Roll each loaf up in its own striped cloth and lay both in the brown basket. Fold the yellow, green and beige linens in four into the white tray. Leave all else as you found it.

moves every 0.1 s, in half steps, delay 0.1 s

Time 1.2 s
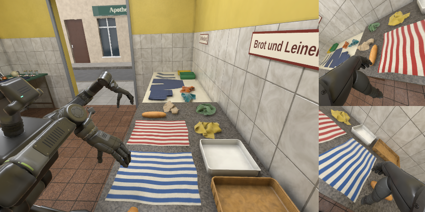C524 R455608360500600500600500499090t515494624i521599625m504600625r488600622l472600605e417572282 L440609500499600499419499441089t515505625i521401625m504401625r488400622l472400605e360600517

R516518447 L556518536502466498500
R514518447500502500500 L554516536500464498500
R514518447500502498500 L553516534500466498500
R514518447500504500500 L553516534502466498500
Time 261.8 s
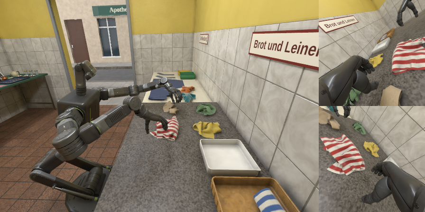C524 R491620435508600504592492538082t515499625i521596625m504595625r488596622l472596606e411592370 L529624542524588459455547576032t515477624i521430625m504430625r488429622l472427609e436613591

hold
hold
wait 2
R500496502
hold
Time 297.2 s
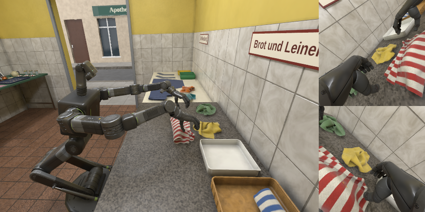C524 R542630454521598504596478516060t515509624i521584625m504584625r487584622l473587609e442594404 L542627527527594478424535554049t515485624i521421625m504421626r488420621l472418609e441608582

R483470488500502504500 L494486536495528493500
R479472488498502504500 L494490538495528493500
R479476488498502504500 L494490538497528494500
R479480486500502504500 L492492537497526494500
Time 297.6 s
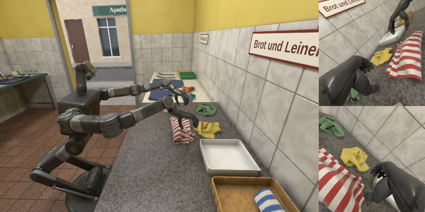C524 R539624451519598502597481515060t515509624i521584625m504584625r487584622l473587609e441591402 L541625535526592469438540567049t515485624i521421625m504421626r488420621l472418609e441610581

R479482488 L492494533497522494500
R483486490500502502500e493488493 L493496527496516496500
R489488495 L494496517498512498500
R492492499 L495498510500508498500
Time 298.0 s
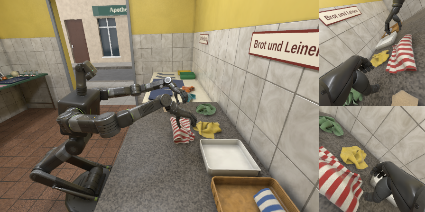C524 R536621449517598502597482514060t515509624i521584625m504584625r487584622l473587609e439588399 L540624540525590464448544574049t515485624i521421625m504421626r488420621l472418609e443607578

L496500504
L496498500500500500500
hold
hold
hold
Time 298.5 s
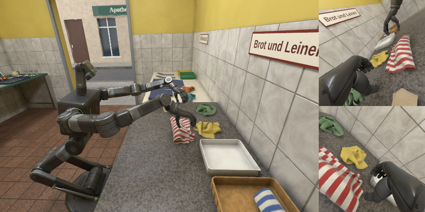C524 R536621449517598502598483514060t515509624i521584625m504584625r487584622l473587609e439588399 L540624541524590463450544574049t515485624i521421625m504421626r488420621l472418609e443607577

L494498499
R496496500
L494498499
hold
R498498500
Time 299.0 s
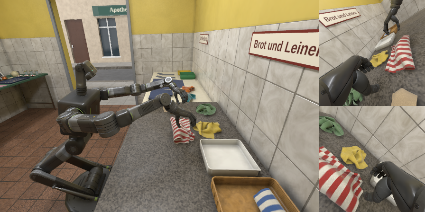C524 R535621449517598502598483514060t515509624i521584625m504584625r487584622l473587609e438588399 L540624540524590463450544574049t515485624i521421625m504421626r488420621l472418609e443607578

L496498500
R495498510500500502500t500495500i500505500m500505500r500505500l500504499
R491498525500502504500t500490500i500510500m500511500r500511500l500509497
R487498545499504508500t500489500i500511500m500511500r500511500l500509497
R483498563499504510500
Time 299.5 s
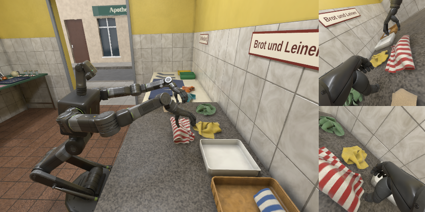C524 R534621452515599502598485513074t515503624i521591626m504592625r487592622l473593608e440587402 L540624540524590464449544574049t515485624i521421625m504421626r488420621l472418609e443607578

R482500574499506512500m500503500
R482504576498506514500
R484506575500506516500
R486510575500508516500
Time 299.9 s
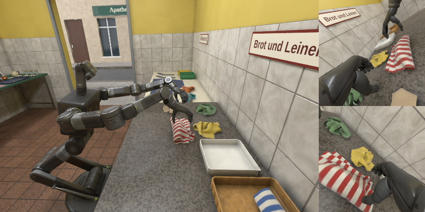C524 R531622467505600500599495509084t515497624i521596626m504596625r487596622l472597606e445585415 L540624541524590463449544574049t515485624i521421625m504421626r488420621l472418609e443607578

R488518571498506514500
R489530565499504512500
R491534549499504510500
R494532534499502506500
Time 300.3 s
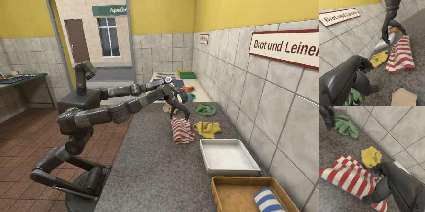C524 R528628482495600500600505505084t515497624i521596626m504596625r487596622l472597606e448586428 L540624541524590463450544574049t515485624i521421625m504421626r488420621l472418609e443607578

R496520518
R497508508
hold
hold
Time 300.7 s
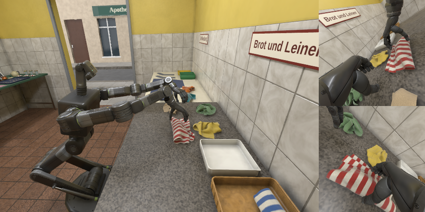C524 R528632486493600499600507504084t515497624i521596626m504596625r487596622l472597606e449588430 L540624541524590463450544574049t515485624i521421625m504421626r488420621l472418609e443607578

hold
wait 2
R496498496
hold
R498498496
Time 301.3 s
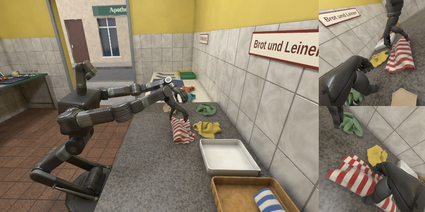C524 R528632486493600500600507504084t515497624i521596626m504596625r487596622l472597606e449588430 L540624541524590463449544574049t515485624i521421625m504421626r488420621l472418609e443607578

hold
hold
hold
R496502500
R496506500
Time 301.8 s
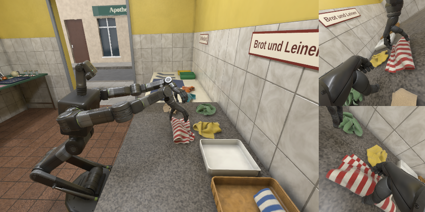C524 R528632486493600500600507504084t515497624i521596626m504596625r487596622l472597606e449588430 L540624541524590463450544574049t515485624i521421625m504421626r488420621l472418609e443607578

R498510498500502502500
R498510498
R496510500
R496508500
